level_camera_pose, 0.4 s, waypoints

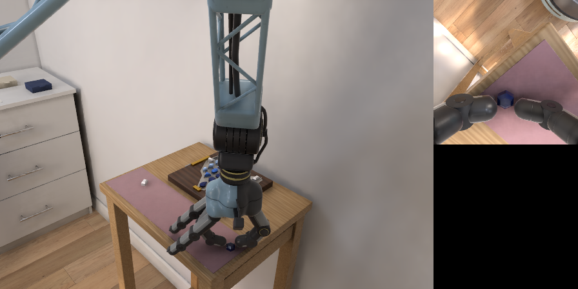R 48 556 568, 0 100 0, -100 0 1, 17, tips 0 -21 158, 30 122 159, 0 19 160, -30 125 157. Camera 1449, 2 48 88, 100 -3 0
R512639392500600500400500501017t500500500i500500500m500500500r500500500

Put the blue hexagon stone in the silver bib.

R512640392500600500400500500015t500501500m500499500r500496504
